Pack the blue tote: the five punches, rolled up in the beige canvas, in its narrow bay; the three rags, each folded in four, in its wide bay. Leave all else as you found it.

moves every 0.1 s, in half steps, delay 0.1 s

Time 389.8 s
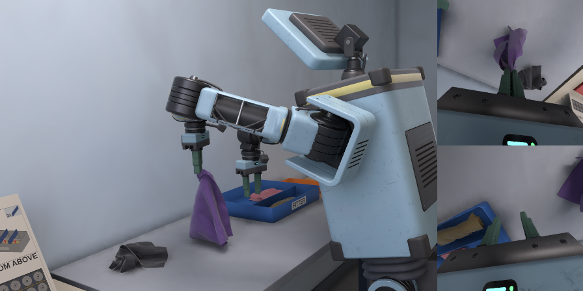C508 R523608660500600500425500434043e589543698 L478578616501600500466500406003e480516540

hold
hold
hold
hold
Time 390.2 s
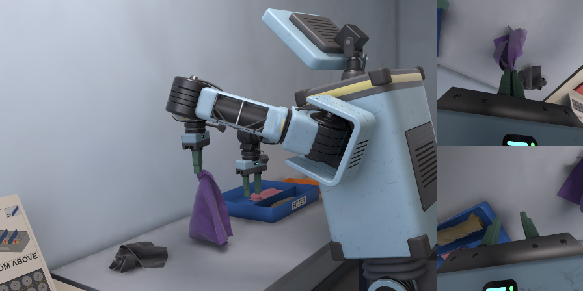C508 R523608660500600500425500434043e589543698 L478578616501600500466500406003e480516540

hold
hold
hold
hold
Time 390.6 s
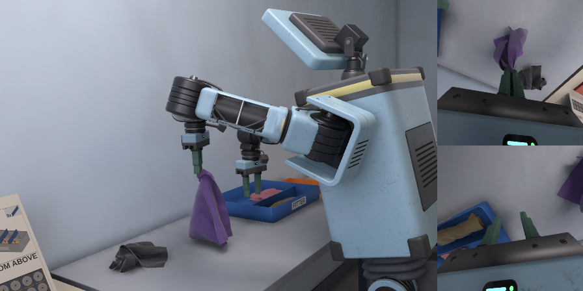C508 R523608660500600500425500434043e589543698 L478578616501600500466500406003e480516540

hold
hold
hold
R492500493500494500500 L491514489
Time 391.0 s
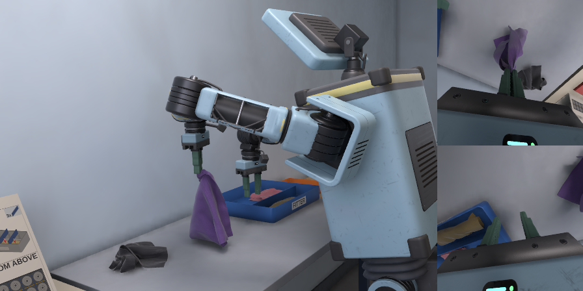C508 R523608660500600500425500434043e589543698 L478578616501600500466500406003e480516540

R483502488499488498500 L481528476500502500500
R478504485499486498500 L478534469500504500500
R476504483500486500500 L478534469e495510474
R478506482501486502500 L482536471498504501500
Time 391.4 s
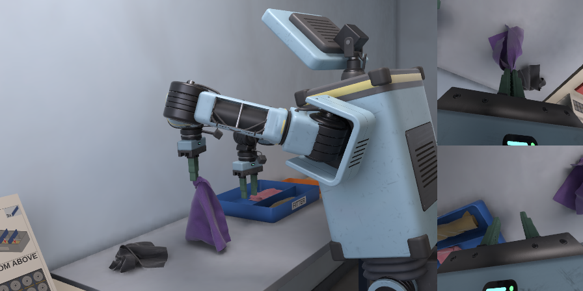C508 R520609658501600500431500428043e586544696 L474584611500600500464500407003e479519536

R477506480500488500500 L483534472
R474508480500488500500 L483538472500502500500
R473508478500486500500 L482538471500502500500
R471510477500488500500 L484538470500504500500
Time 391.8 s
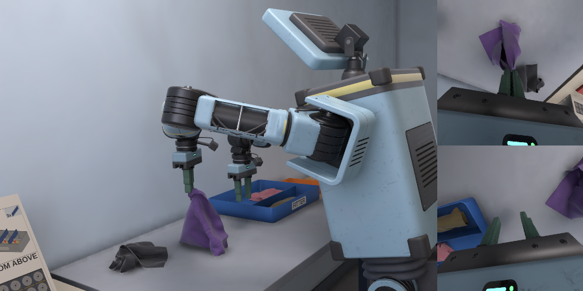C508 R514610653500600500438500421043e581545692 L471592605500600499462500407003e477522531

R471510477500490500500 L485538471500506500500
R470510475500490500500 L488540471500506500500
R469512471498488501500 L488542471500506500500
R468514469498488501500 L488542471500506500500
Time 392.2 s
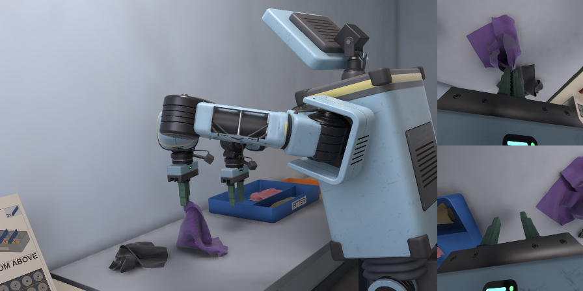C508 R508613648501600500445500416043e574547686 L468600599500600499459499409003e476526526

R465516469501490502500 L489544470
R464518467501490502500 L489544470501504502500e500514480
R463520466500490500500 L492544471501506502500
R462520464500490500500 L492544471500506500500
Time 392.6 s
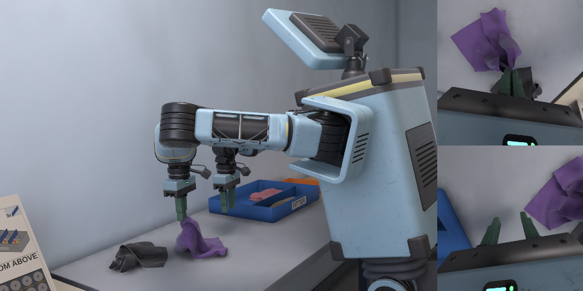C508 R500616641500600500452500412043e568549678 L465610592500600500455500411003e476530521

R464518464500490500500 L493544472499506498500
R478512479 L495526484
R492504493 L498508494
hold
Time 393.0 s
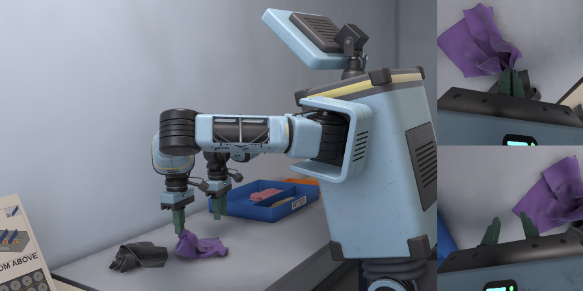C508 R494620635501600500457500410043e562552668 L464617588500600500452500412003e476534518

hold
hold
hold
R497508492500486500500
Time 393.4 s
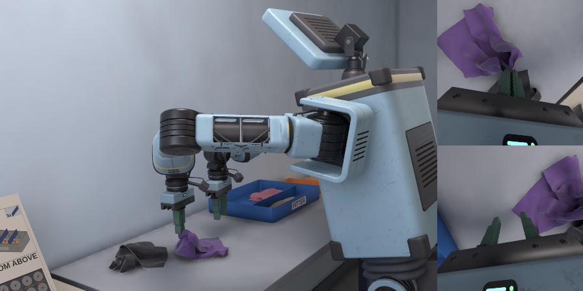C508 R494620635501600500457500410043e562552668 L464617588500600499452500412003e476534518

R493516485500470500500
R494522482500466500500
R493522485498466501500 L500500500
R494524487498466501500
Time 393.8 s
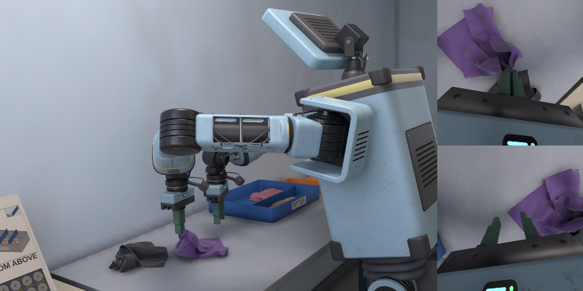C508 R493623632501600500476500403043e561554665 L464617588500600499452500412003e476534518

R494522489501466502500
R495522491500466500500
R497524490500466500500
R497524492500466500500
